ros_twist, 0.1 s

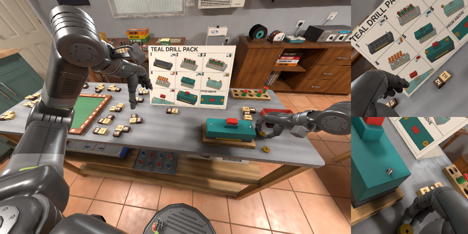R 523 -226 -15, 0 -1 -100, 76 64 0, 16, tips 15 31 124, 24 63 125, 6 62 125, -10 43 56, -22 42 51. L 420 255 167, -1 0 -100, -100 0 1, 96, tips 15 12 123, 21 -106 124, 4 -106 125, -13 -107 122, -28 -104 102. Base. Head 18 40. Camera 135 26 414, 64 24 -73, 31 -95 -4

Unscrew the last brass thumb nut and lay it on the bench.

right_twist: {linear: {x: 0.000, y: 0.000, z: 0.000}, angular: {x: 0.00, y: 0.00, z: 0.00}}
right_gripper: {position: 0.017}
right_thumb: {thumb_x: 0.000, thumb_y: -0.028, thumb_z: 0.006}
right_index: {index_x: 0.000, index_y: 0.015, index_z: 0.005}
right_middle: {middle_x: 0.000, middle_y: 0.016, middle_z: 0.006}
right_ring: {ring_x: 0.000, ring_y: 0.000, ring_z: 0.000}
right_little: {little_x: 0.000, little_y: 0.000, little_z: 0.000}
left_twist: {linear: {x: 0.000, y: 0.000, z: 0.000}, angular: {x: 0.00, y: 0.00, z: 0.00}}
left_gripper: {position: 0.096}
left_thumb: {thumb_x: 0.000, thumb_y: 0.000, thumb_z: 0.000}
left_index: {index_x: 0.000, index_y: 0.000, index_z: 0.000}
left_middle: {middle_x: 0.000, middle_y: 0.000, middle_z: 0.000}
left_ring: {ring_x: 0.000, ring_y: 0.000, ring_z: 0.000}
left_little: {little_x: 0.000, little_y: 0.000, little_z: 0.000}
cmd_vel: {linear: {x: 0.000, y: 0.000}, angular: {z: 0.00}}
head: {pan: 0.00, tilt: 0.00}
